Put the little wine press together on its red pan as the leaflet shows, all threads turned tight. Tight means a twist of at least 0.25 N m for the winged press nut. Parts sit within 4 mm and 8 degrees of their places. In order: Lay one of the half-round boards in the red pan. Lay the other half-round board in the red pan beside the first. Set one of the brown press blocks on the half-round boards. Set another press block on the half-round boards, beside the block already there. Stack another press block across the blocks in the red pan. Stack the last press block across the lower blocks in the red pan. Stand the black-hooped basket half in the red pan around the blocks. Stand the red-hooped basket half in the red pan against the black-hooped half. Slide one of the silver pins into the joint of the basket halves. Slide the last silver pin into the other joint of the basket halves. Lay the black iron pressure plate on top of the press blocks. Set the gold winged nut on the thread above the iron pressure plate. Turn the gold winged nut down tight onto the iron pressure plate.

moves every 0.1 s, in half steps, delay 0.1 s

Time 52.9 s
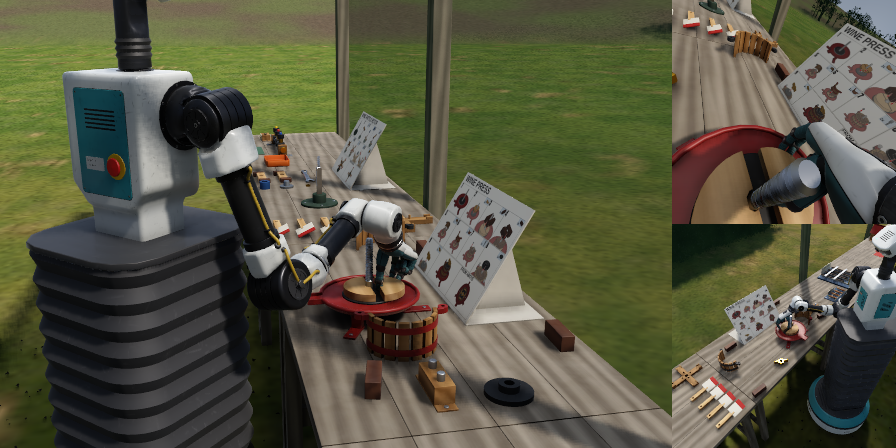C515 R528646658484598512558499582051t516514624i524580626m506580625r490542558l478542552e471615573

R498478501t499500500r500499504l501499503
R507464502504500499500i500499500l501498505
R521456503507498496500r500500502
R546462505514498491500
R572484510521498488500r500500502l500500502
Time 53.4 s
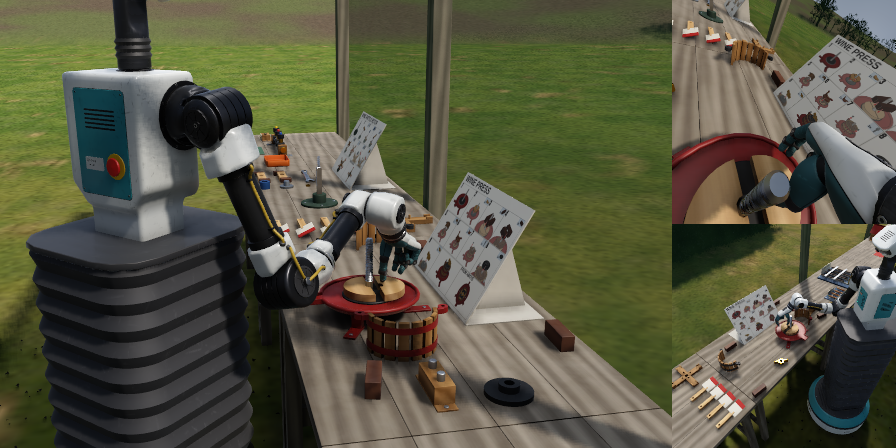C515 R533639659487598517557493582051t515514624i524580626m506580625r490541563l479539558e477613571

R574508511522500486500r500500502
R550526507518500490500r500500502
R524532503510500494500
R507528502r500499501
R496516501
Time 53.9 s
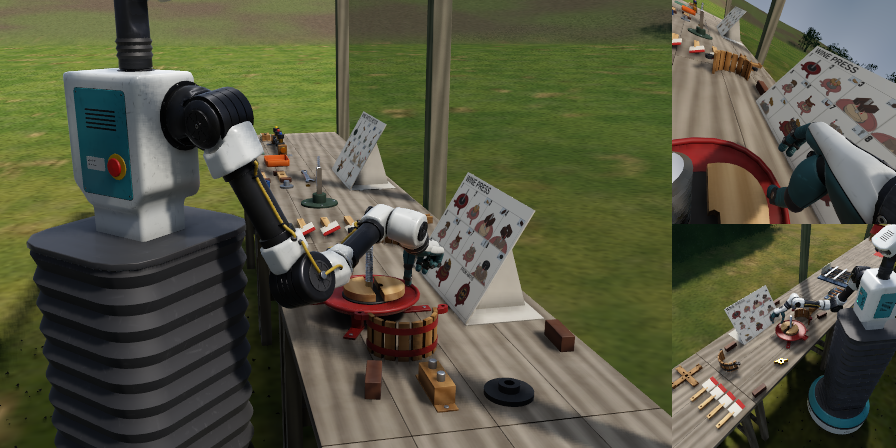C515 R546644661494595529555479581051t515514624i524579626m506580625r490541565l478539559e481611568

R486504499
R481498496
R478496495
R476498497
R476498497
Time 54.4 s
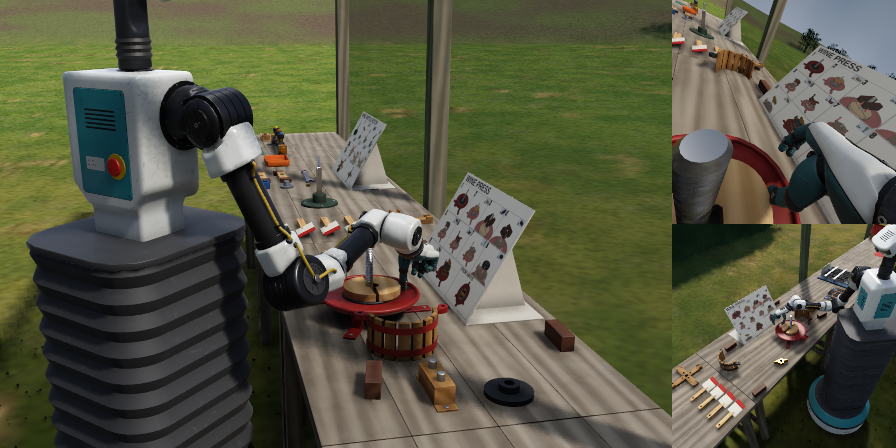C515 R541645660494595529555479580051t515514624i524579626m506580625r490540566l479539559e478612567

R479498497
R486498499
R493496501
R498492501
R504486502t502498501
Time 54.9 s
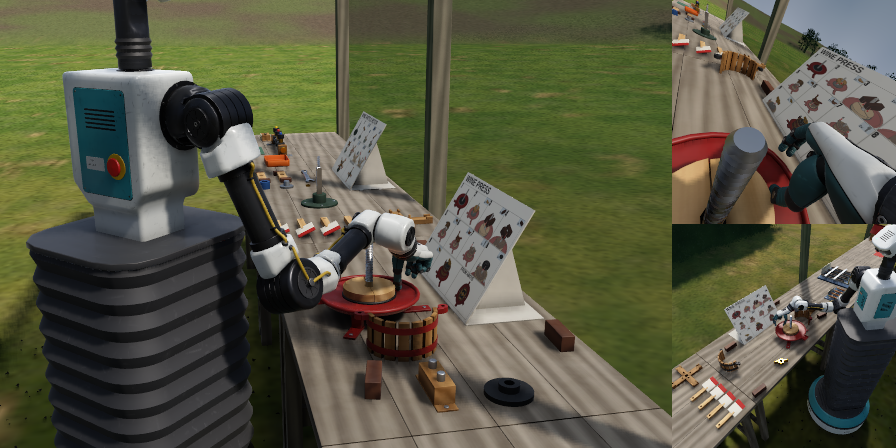C515 R539645659494596529555479581050t514515624i524579626m506580625r490540566l479539559e476613566

R507478502t502498501
R506476500t501499500
R503478500
R501482502
hold
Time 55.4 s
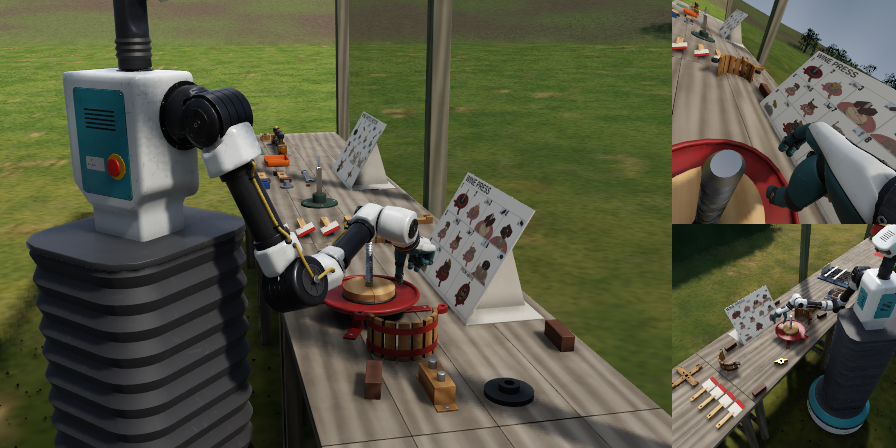C515 R540640660494595529556479580052t515513624i524579626m506580625r490540566l479539559e479612566

R498492501
hold
hold
Rt500501500
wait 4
R498498501
hold
hold
hold
R505486496499498498500
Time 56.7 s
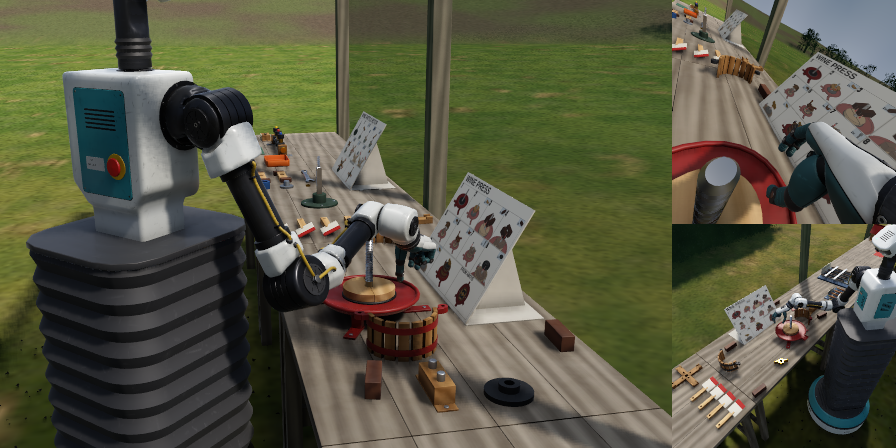C515 R541640660494595529555479580051t515514624i524579626m506580625r490540566l479539559e479612566

R511474491496496498500
R524456485495492497500
R533442480493490495500
R542424472492488494500
R545416470491486492500
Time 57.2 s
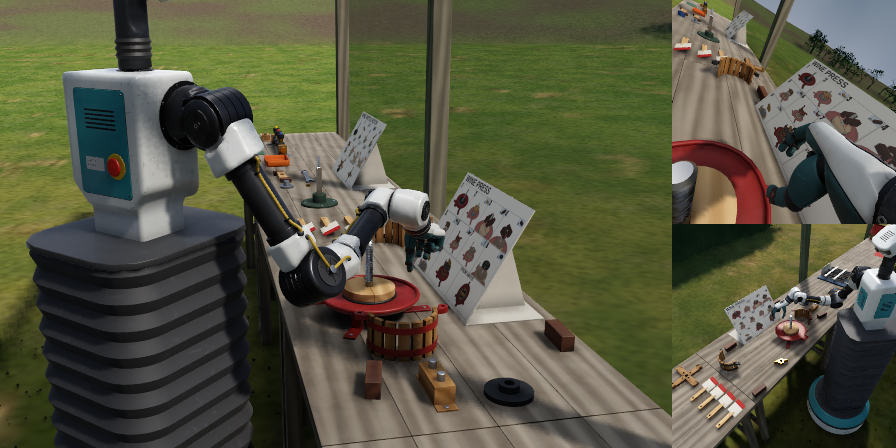C515 R548628655496597524549481585051t515514624i524579626m506580625r490540566l479539559e491605561

R549412469491484492500
R549412469491484492500
R548412467491484492500
R548412467491484489500
R548412467491486489500
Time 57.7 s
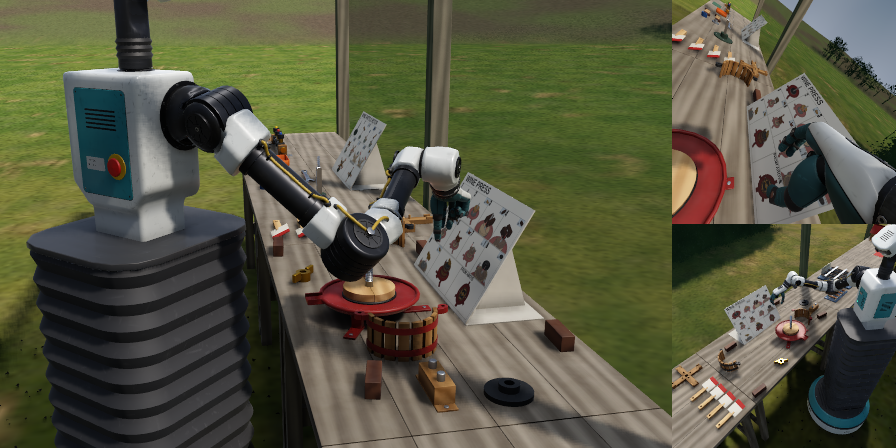C515 R561606646501599515535485593051t515514624i524579626m506580625r490540566l479539559e509587554

R548412467491486489500
R547412468492484491500
R549412469492484491500
R549412469492484491500
R548412467492486488500
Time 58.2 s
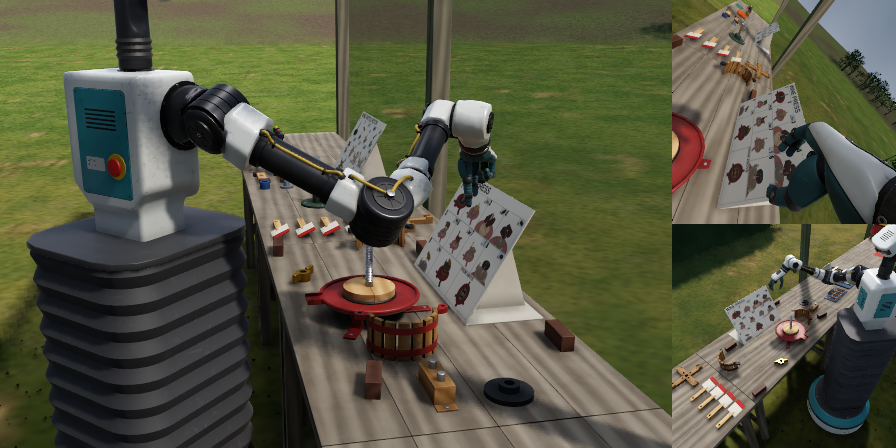C515 R575584637508599509520490597051t515514624i524579626m506580625r490540566l479539559e519572556

R547414468492486488500
R545414467494484490500
R545414467494484490500
R545414467494486487500
R536428475494488490500
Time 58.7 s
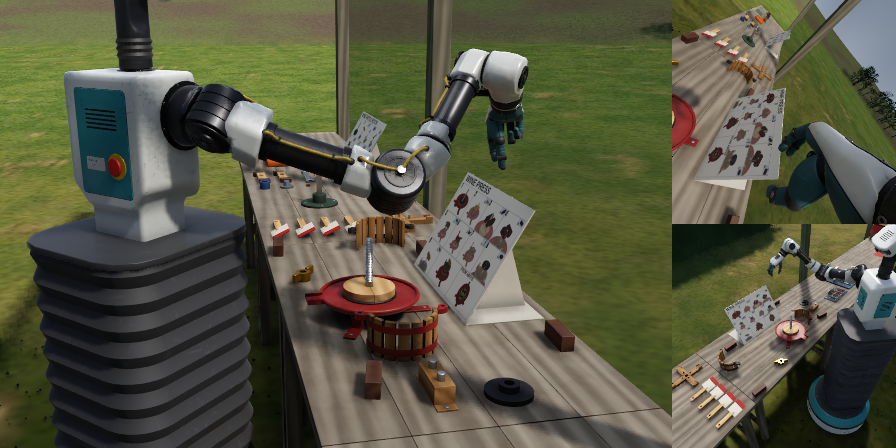C515 R588563628517598505506494600051t515514624i524579626m506580625r490540566l479539559e525561569

R526446481496490493500
R515464487
R508476491499498496500
R502486496
hold
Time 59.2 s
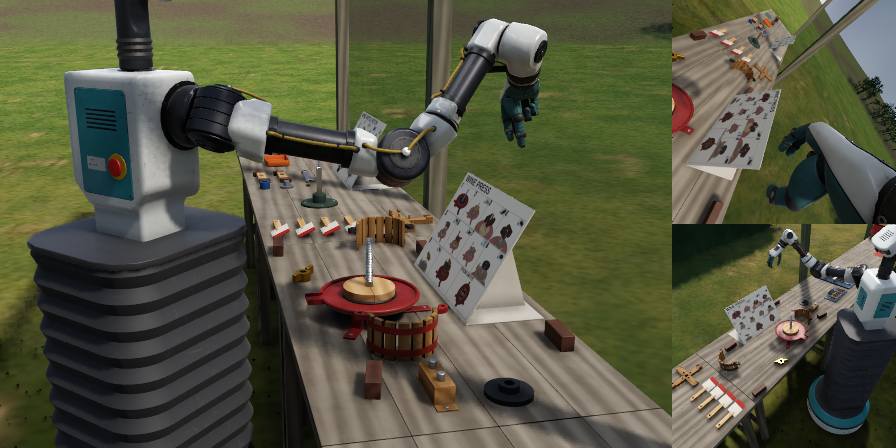C515 R593554625521598504501496600051t515514624i524579626m506580625r490540566l479539559e527555576

hold
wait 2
R496496498
R495496497
hold
hold
